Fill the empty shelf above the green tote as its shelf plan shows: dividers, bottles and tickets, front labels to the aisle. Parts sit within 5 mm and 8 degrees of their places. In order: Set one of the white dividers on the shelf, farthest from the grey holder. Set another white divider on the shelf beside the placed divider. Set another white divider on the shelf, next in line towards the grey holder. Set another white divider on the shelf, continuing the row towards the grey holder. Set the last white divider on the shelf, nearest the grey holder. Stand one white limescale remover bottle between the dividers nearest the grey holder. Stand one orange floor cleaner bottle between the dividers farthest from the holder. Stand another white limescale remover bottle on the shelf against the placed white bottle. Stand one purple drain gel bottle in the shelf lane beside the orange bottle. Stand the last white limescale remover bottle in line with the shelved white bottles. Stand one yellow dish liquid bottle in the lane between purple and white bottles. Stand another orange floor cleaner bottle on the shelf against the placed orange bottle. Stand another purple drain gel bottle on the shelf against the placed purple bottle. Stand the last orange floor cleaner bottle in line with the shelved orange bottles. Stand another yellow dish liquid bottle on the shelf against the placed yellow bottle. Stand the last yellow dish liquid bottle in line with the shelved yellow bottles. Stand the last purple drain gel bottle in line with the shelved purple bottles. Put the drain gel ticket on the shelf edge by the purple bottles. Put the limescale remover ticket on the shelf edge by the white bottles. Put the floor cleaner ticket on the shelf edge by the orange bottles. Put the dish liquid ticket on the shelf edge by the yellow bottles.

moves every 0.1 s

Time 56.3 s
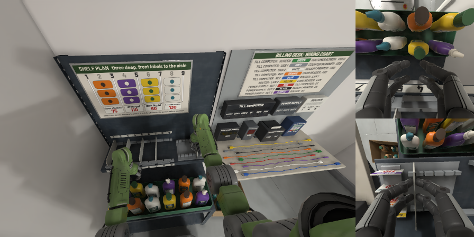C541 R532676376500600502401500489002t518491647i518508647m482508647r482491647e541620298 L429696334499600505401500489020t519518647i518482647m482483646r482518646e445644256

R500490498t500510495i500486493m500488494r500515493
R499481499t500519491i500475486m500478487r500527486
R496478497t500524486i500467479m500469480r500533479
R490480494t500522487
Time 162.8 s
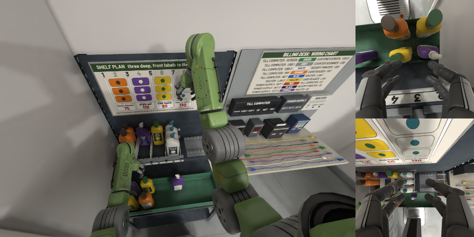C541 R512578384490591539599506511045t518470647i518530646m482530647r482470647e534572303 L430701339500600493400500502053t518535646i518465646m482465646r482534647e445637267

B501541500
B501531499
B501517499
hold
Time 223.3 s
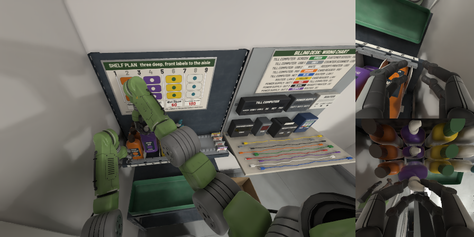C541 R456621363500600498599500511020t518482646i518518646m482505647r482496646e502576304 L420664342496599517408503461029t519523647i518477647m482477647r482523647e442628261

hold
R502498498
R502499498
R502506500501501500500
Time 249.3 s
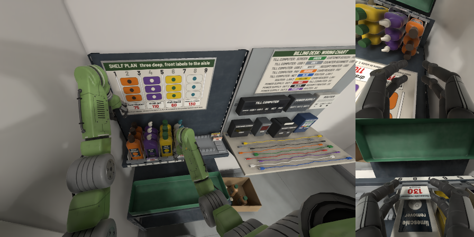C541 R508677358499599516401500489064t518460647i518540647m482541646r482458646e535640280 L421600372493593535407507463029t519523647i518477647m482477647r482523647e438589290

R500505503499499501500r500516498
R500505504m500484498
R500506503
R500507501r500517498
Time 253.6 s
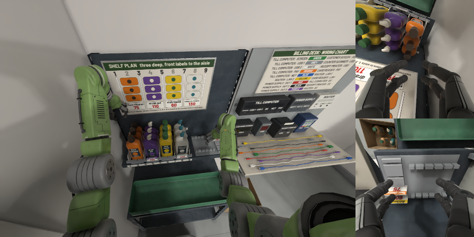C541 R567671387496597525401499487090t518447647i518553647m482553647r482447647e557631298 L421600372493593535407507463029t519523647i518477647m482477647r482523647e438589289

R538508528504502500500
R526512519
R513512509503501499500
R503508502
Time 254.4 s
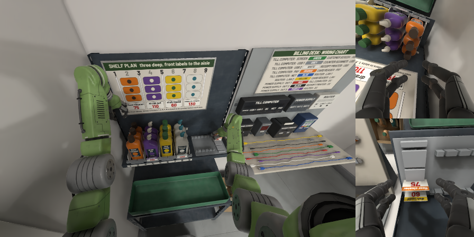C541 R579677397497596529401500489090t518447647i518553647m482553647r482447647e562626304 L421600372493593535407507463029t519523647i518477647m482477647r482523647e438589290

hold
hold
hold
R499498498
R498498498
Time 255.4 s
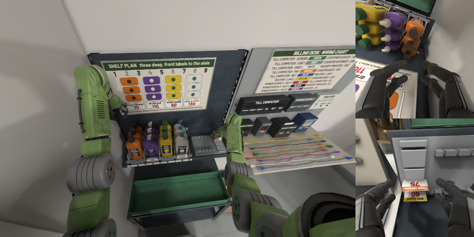C541 R579678397497596529401500489090t518447647i518553647m482553647r482447647e562627303 L421600372493593535407507463029t519523647i518477647m482477647r482523647e438589289

R499516498
R499510498500500500500
R499504499
hold
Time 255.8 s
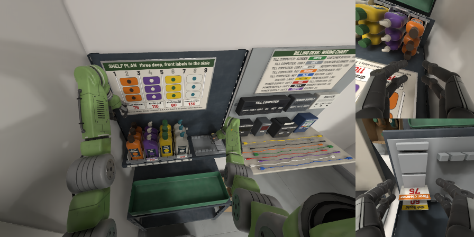C541 R579683396497596529401500489090t518447647i518553647m482553647r482447647e562627303 L421600372493593535407507463029t519523647i518477647m482477647r482523647e438589289

hold
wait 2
Rt500506500i500495500m500495500r500505500
R501498499t500512500i500489500m500489500r500510500
Rt500511500i500488500m500489500r500511500
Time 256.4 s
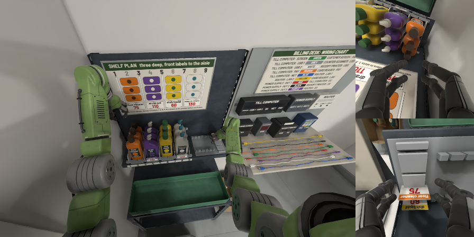C541 R579683397497596529401500489079t518453647i518548647m482548647r482452647e562627303 L421600372493593535407507463029t519523647i518477647m482477647r482523647e438589289

Rt500499500i500498500m500498500r500502500
Rt500502500i500494500m500494500r500507500
Rt500506499i500489499m500488499r500512499
Rt500510499i500485498m500485498r500515498
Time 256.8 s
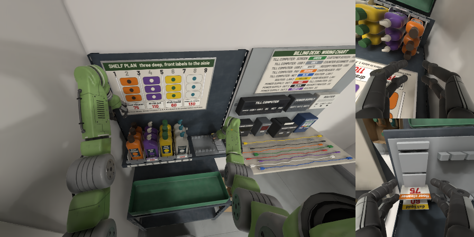C541 R579683397497596529401500489068t518457647i518541647m482543647r482457647e562627303 L421600372493593535407507463029t519523647i518477647m482477647r482523647e438589289

R499497499t500511498i500485497m500482497r500518497
R499489499t500498501i500507501m500498500r500502500
R499480498500499500500m500498500
R494472494t500494501m500497500r500503500
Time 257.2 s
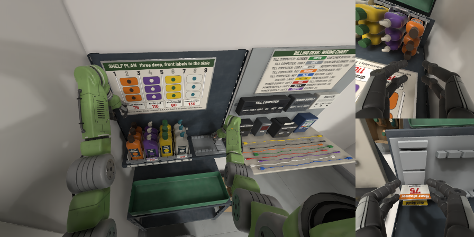C541 R579679397497596529401500489058t518462647i518536647m482542647r482458647e562627303 L421600372493593535407507463029t519523647i518477647m482477647r482523647e438589289

R486468488500498500500i500504500
R472471478500496500500m500496500r500504500
R459478469499494500500m500495500r500505500
R450485463499493500500
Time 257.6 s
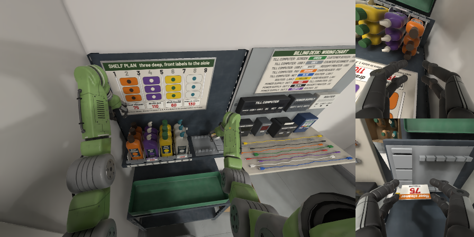C541 R568668389495595530401500484064t518460647i518540647m482542647r482458647e557631297 L421600372493593535407507463029t519523647i518477647m482477647r482523647e438588289

R446490460499493500500m500494500r500506500
R444495460499493500500r500506499
R444498461499494500500r500507499
R443499463499495500500m500493499
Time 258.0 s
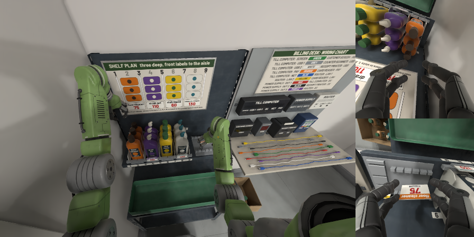C541 R546665373493595529403501474064t518460647i518540647m482542647r482458647e548638285 L421600372493593535407507463029t519523647i518477647m482477647r482523647e438588290

R442499465499496500500
R440499469499497500500m500492499r500507499
R438499473
R436499478499501501500m500492500r500508500
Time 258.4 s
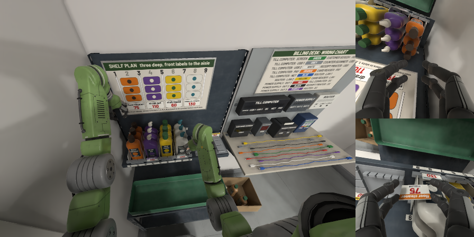C541 R521664361493596529404502471064t518460647i518540647m482542646r482458646e540641276 L421600372493593535407507463029t519523647i518477647m482477647r482523647e438589290

R435499481499502501500m500491500r500509500
R435500484499503501500
R435500486500503502500
R434501488500504502500m500490499r500510499
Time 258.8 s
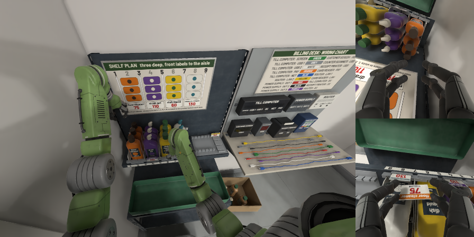C541 R493664354494596528403501475064t518460647i518540647m482542647r482458647e530640276 L421600372493593535407507463029t519523647i518477647m482477647r482523647e438589290

R435500489500504501500
R435500490500504501500
R435501491500504501500m500489499r500511499
R434503491500504501500
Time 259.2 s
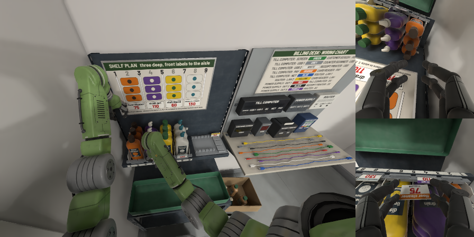C541 R466665350496596528402501481064t518460647i518540647m482542647r482458647e516635280 L421600372493593535407507463029t519523647i518477647m482477647r482523647e438589290

R435505492500504501500
R437509494500504502500m500488499r500512499
R441514496501503502500
R456520499501502502500m500488498
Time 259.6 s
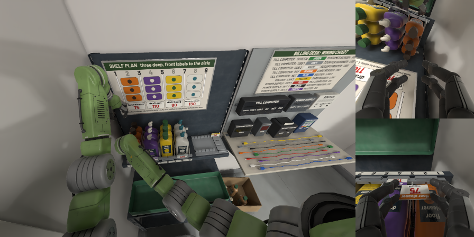C541 R439669348498596529401501487064t518460647i518540647m482542647r482458647e500626283 L421600372493593535407507463029t519523647i518477647m482477647r482523647e439589290

R472522502m500487498r500513499
R488517503500501502500
R497510503
R502505502r500514499
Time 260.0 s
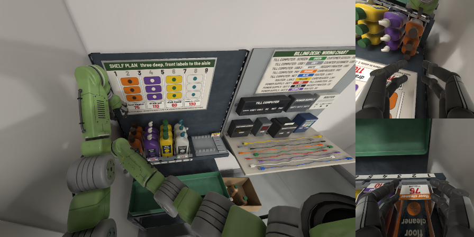C541 R431677349497596529401500489064t518460647i518540647m482541646r482458647e495621285 L422600372493593535407507463029t519523647i518477647m482477647r482523647e439589290

Rm500487499
Rm500486499
Rr500515498
Rm500486498
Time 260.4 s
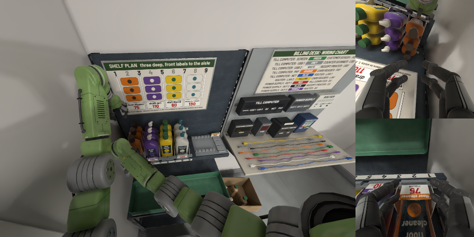C541 R431677349497596529401500489064t518460647i518540647m482541647r482458647e495621285 L422600372493593535407507463029t519523647i518477647m482477647r482523647e438589290

hold
Rm500485498r500515498
Rr500516498
hold
Rm500484498
hold
Rr500517498
hold
Rm500483498
R503499499
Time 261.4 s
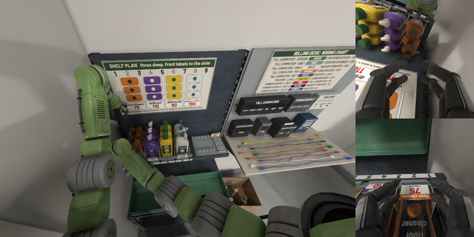C541 R431677349496596529401500489064t518460647i518540647m482541646r482459647e495621285 L422600372493593535407507463029t519523647i518477647m482477647r482523647e439589290

Rr500518498
R503499499
R502499499m500482498
Rr500518497
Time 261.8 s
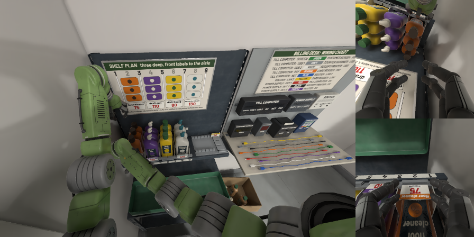C541 R431677349496596529401500489064t518460647i518540647m482541646r482459647e496622285 L422600372493593535407507463029t519523647i518477647m482477647r482523647e439589290

hold
Rr500519497
R501501500m500481498
R501505502
R501506503
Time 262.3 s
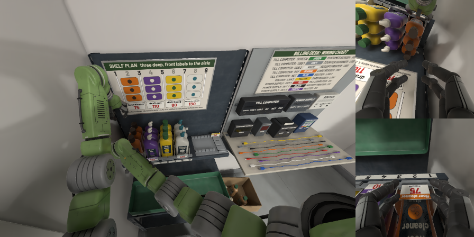C541 R431678350497596529401500489064t518460647i518540647m482542647r482459647e495621285 L422600372493593535407507463029t519523647i518477647m482477647r482523647e439589290

R501505504m500480497r500519497
R501504503500500500500
R501507500
R501509498m500479497r500520497
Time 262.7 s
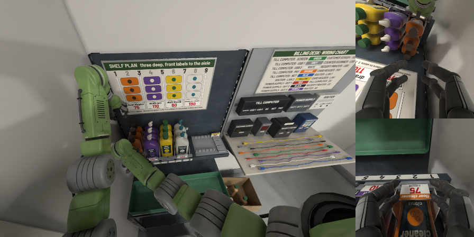C541 R431682351497596528401500489064t518460647i518540647m482542647r482459647e495620286 L422600372493593535407507463029t519523647i518477647m482477647r482523647e439589290

R502509497
R502506497
hold
Rm500478497
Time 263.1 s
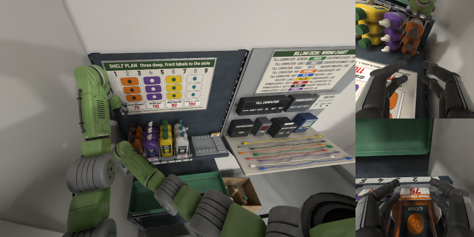C541 R431684351497596529401500489064t518460647i518540647m482541647r482459646e495621286 L422600372493593535407507463029t519523647i518477647m482477647r482523647e439589290

R501500499
Rt500498500i500502500m500480497r500519497
R501499499t500492500i500508500m500486498r500513499
Rt500492500i500509500m500488499r500511499
Rm500490499r500509499
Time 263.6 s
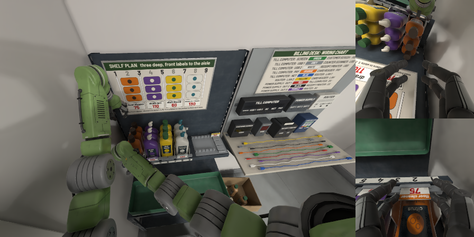C541 R431684351497596529401500489078t518453647i518547647m482541647r482458647e495621286 L422600372493593535407507463029t519523647i518477647m482477647r482523647e438589290

R502499498i500503500m500491499r500508499
Rm500493500r500507500
Rm500494500r500506500
Rm500495500r500505500
Rm500496500r500504500
R501499498m500498500r500503500
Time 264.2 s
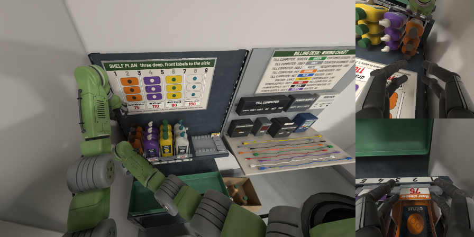C541 R431684351497596529401500489081t518452647i518549647m482542647r482457647e495621286 L422600372493593535407507463029t519523647i518477647m482477647r482523647e439589290

Rm500499500r500502500
Rm500500499r500501500
Rm500501500r500500501
Rt500501500i500499500r500500501
R502496493t500495500i500504500m500507500r500494500
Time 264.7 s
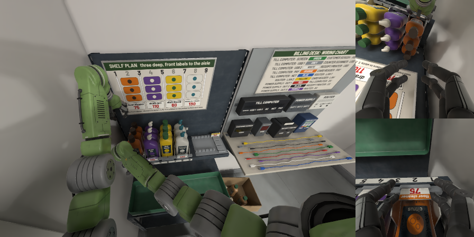C541 R431684350497596529401500489081t518452647i518548647m482544647r482456647e495621285 L422600372493593535407507463029t519523647i518477647m482477647r482523647e439589290

R504491484m500508500r500492499
R507483478i500504500m500508500r500492499
R511476476
R523470483499500502500r500497500
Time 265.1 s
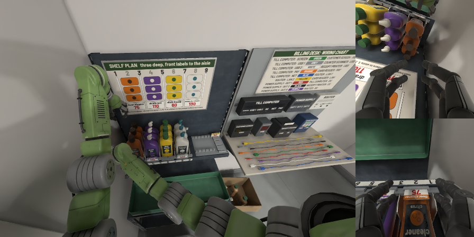C541 R434678343496596529401499489089t518447647i518552647m482552647r482449647e499627280 L422600372493593535407507463029t519523647i518477647m482477647r482523647e439588290

R537466494498501503500
R548465506498501504500
R554466513499501504500
R557467516500501504500
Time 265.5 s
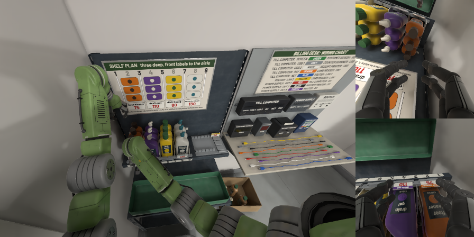C541 R451664344490596527401493490090t518447647i518553647m482553647r482447647e511634279 L422600373493593535407507463029t519523647i518477647m482477647r482523647e438589290

R557467517500502504500
R557468518501502504500
R558469518501502504500
R558470519501501503500
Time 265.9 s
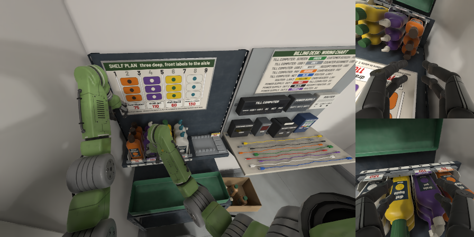C541 R474651351483594529401485491090t518447647i518553647m482553647r482447647e522635281 L421600372493593535407507463029t519523647i518477647m482477647r482523647e438589290

R559471521501501503500
R559472522501501503500
R559474522501502503500
R560478523501502502500
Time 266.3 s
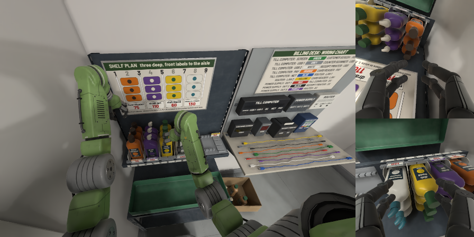C541 R498639360479593531402480493090t518447647i518553647m482553647r482447647e532631285 L421600372493593535407507463029t519523647i518477647m482477647r482523647e438589290

R560482524501501502500
R560488526501501501500
R560495528501501499500
R558504530501501497500
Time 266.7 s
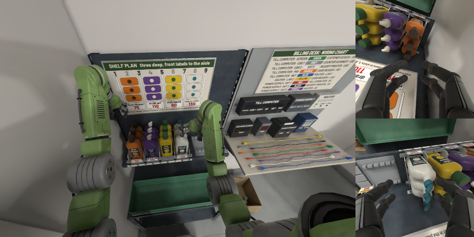C541 R523634371477592532403478493090t518447647i518553647m482553647r482447647e543626292 L421600372493593535407507463029t519523647i518477647m482477647r482523647e438589290

R555512531500500496500
R553520531500500495500
R550524531501499495500
R548528531501499494500
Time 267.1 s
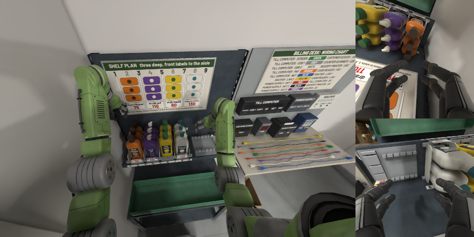C541 R545642385482593531402484492090t518447647i518553647m482553647r482447647e551625300 L421600372493593535407507463029t519523647i518477647m482477647r482523647e438589289

R547530532500499493500
R545533531500499493500
R544535530501499493500
R541538529501499493500
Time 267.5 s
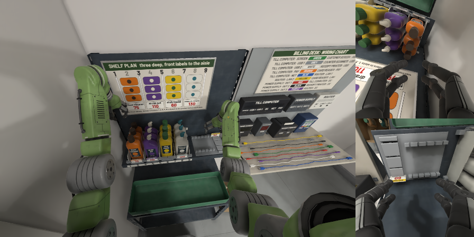C541 R565656398490595529401492490090t518447647i518553647m482553647r482447647e558621308 L421600372493593535407507463029t519523647i518477647m482477647r482523647e438589289

R537541527501499494500
R527539520501499495500
R517535512
R508525505501500498500e502489506
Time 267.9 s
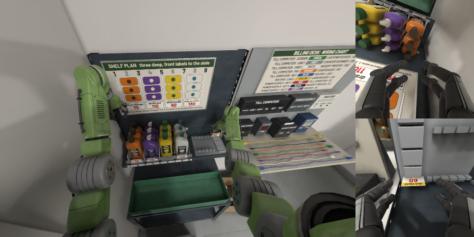C541 R577672407495596528401498488090t518447647i518553647m482553647r482447647e563615314 L421600372493593535407507463029t519523647i518477647m482477647r482523647e438589289

R502514501e500493504
R499505499e498497501
R498503498e499500501
Re499498502
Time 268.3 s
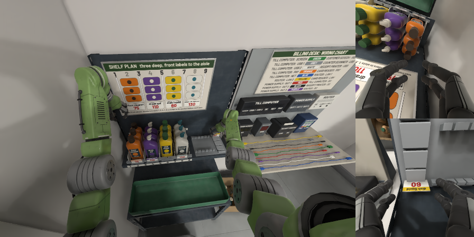C541 R579677408496596528401499489090t518447647i518553647m482553647r482447647e563614314 L421601372493593535407507463029t519523647i518477647m482477647r482523647e438589289

hold
hold
hold
hold
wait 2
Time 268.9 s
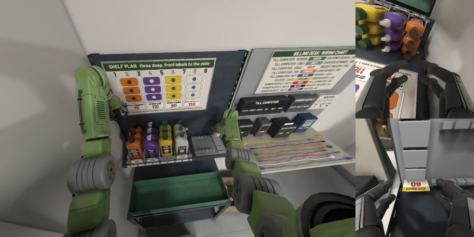C541 R578677408496596529401499489090t518447647i518553647m482553647r482447647e563614314 L421601372493593535407507463029t519523647i518477647m482477647r482523647e438589289

R498498497
hold
R498499498
hold
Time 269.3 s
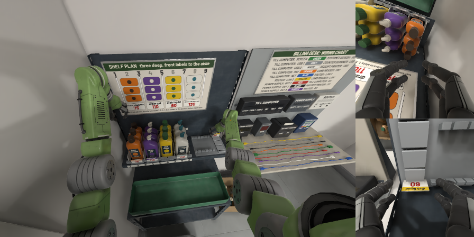C541 R578677408496596529401499489090t518447647i518553647m482553647r482447647e563615314 L421601372493593535407507463029t519523647i518477647m482477647r482523647e438589289

hold
R499507498
R498515498
R498516498501501499500
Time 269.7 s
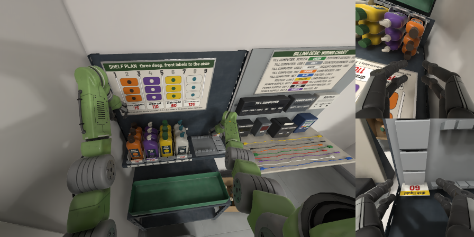C541 R577682408496596529401500489090t518447647i518553647m482553647r482447647e563615314 L421601372493593535407507463029t519523647i518477647m482477647r482523647e438589289

R499510499
R499505498500500500500
hold
hold
hold
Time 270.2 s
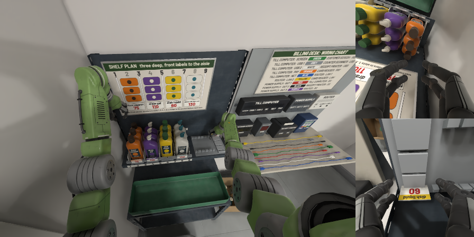C541 R577684408497596529401500489090t518447647i518553647m482553647r482447647e563615314 L421601372493593535407507463029t519523647i518477647m482477647r482523647e438589289

hold
R500498498t500507500i500495500m500495500r500505500
R500497498t500512500i500489500m500489500r500511500
Rt500511500i500488500m500488500r500512500
Rt500499500i500497500m500497500r500503500
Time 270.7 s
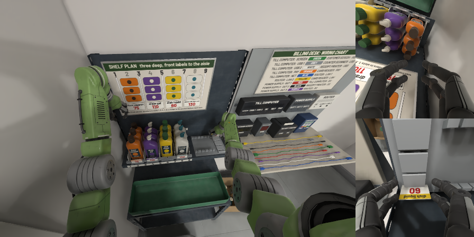C541 R577684408497596529401500489068t518458647i518542647m482543647r482457647e563615314 L421601372493593535407507463029t519523647i518477647m482477647r482523647e438589289

Rt500502500i500493500m500493500r500507500
Rt500507499i500489499m500488499r500512499
Rt500509499i500487499m500486499r500514499
R500497498t500511499i500486498m500482498r500518498
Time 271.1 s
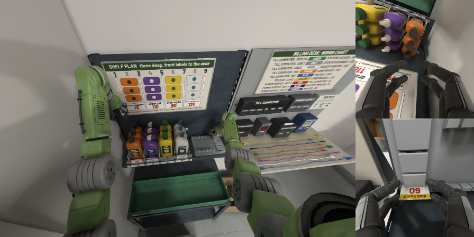C541 R577684408497596529401500489052t518464646i518532646m482542647r482458647e563615314 L421601372493593535407507463029t519523647i518477647m482477647r482523647e438589289

R500490498t500497501i500507501m500498500r500502500
R499481497i500510501r500502500
R494473493500499500500r500503500
R488471486500498500500t500498500m500496500
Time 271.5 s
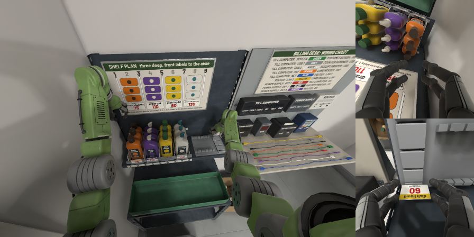C541 R576675406496596529401500488062t518460647i518539647m482543647r482457647e562616313 L421601372493593535407507463029t519523647i518477647m482477647r482523647e438589289

R476474474500496500500r500505500
R465480463500495500500i500501500
R458486456500494500500m500495499r500505499
R456489453499494500500m500494499r500506499
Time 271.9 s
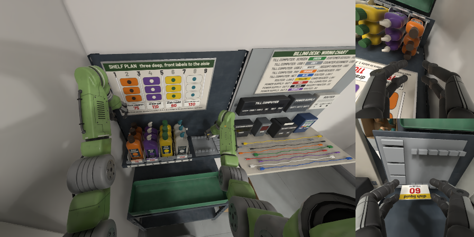C541 R562668391495595530402501481064t518460647i518540647m482542647r482458647e556628301 L421601372493593535407507463029t519523647i518477647m482477647r482523647e438589289

R455492452499494500500
R454494453499493500500m500493500
R453496455499494500500r500507500
R451497457499495500500
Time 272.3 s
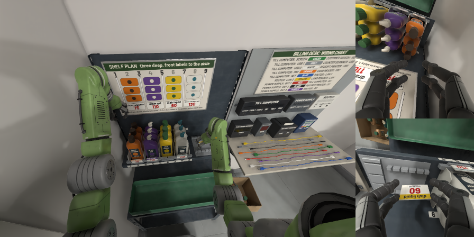C541 R543665373493595530404501474064t518460647i518540647m482542647r482458646e548638286 L421601372493593535407507463029t519523647i518477647m482477647r482523647e438589290

R448499460m500492499
R444500464r500508499
R441502471498502500500m500491499
R438505477498504500500r500509499
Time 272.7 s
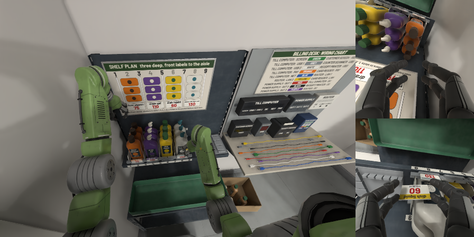C541 R519665360494595529403502474064t518460647i518540647m482542646r482458646e541641275 L421601372493593535407507463029t519523647i518477647m482477647r482523647e438589290

R437507483499506501500
R437509487500507501500
R439512490500507502500m500490500r500510500
R444515492500507502500
